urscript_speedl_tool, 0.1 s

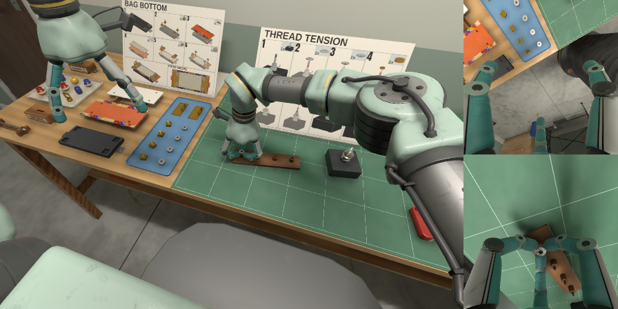R 30 511 424, 0 100 0, 92 0 40, 13, tips 0 -14 133, 12 7 133, -13 7 133. L -248 261 361, 0 100 0, 95 0 -32, 142, tips 0 82 147, 71 -41 147, -71 -41 147. Base. Camera 1332, 0 77 64, 100 0 0

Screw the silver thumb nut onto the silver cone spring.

speedl(in_tool([0.000, 0.000, 0.000, 0.00, 0.00, 0.00]), a=5) # right
rq_move(255) # right
set_thumb([0.000, 0.014, 0.002]) # right
set_index([-0.018, -0.001, -0.010]) # right
set_middle([0.009, -0.010, -0.009]) # right
speedl(in_tool([0.000, 0.000, 0.000, 0.00, 0.00, 0.00]), a=5) # left
rq_move(0) # left
set_thumb([0.000, 0.000, 0.000]) # left
set_index([0.000, 0.000, 0.000]) # left
set_middle([0.000, 0.000, 0.000]) # left
set_base([0.000, 0.000, 0.00])
